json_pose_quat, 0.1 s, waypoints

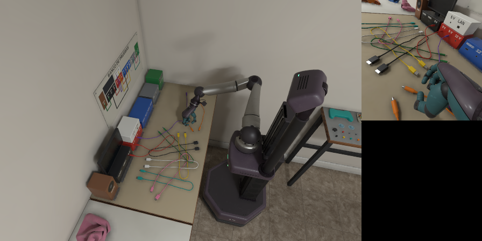R 434 -106 32, -24 29 -93, 77 63 0, 10, tips 17 29 106, 17 64 108, 6 43 74, -10 40 66, -21 39 59. Base. Camera 287 805 1220, 14 -61 -78, -97 -23 0
{"arm": {"position": [0.434, -0.106, 0.032], "rotation": [0.175, -0.420, -0.887, -0.082], "gripper": 0.010, "thumb": [0.017, 0.029, 0.106], "index": [0.017, 0.064, 0.108], "middle": [0.006, 0.043, 0.074], "ring": [-0.010, 0.040, 0.066], "little": [-0.021, 0.039, 0.059]}, "base": [0.000, 0.000, 0.000]}

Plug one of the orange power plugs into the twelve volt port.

{"arm": {"position": [0.433, -0.108, 0.027], "rotation": [0.178, -0.415, -0.889, -0.079], "index": [0.018, 0.064, 0.108], "middle": [0.006, 0.043, 0.073], "little": [-0.021, 0.039, 0.058]}}
